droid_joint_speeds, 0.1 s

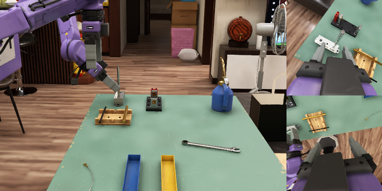R joints 107 50 94 92 50 137 172, 517 -250 236, 0 0 -100, 0 -100 0, 94. L joints 135 -9 42 103 -77 -65 144, 542 15 78, 67 24 -70, 34 -94 1, 58. Torso joints 659. Camera 704 -1305 475, -3 95 -31, 100 4 0

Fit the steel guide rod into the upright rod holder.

[0.01, 0.00, 0.00, 0.00, 0.00, 0.01, 0.00, 0.00, 0.39, 0.15, 0.37, 0.27, 0.42, -0.31, -0.03, 0.17, -0.002]
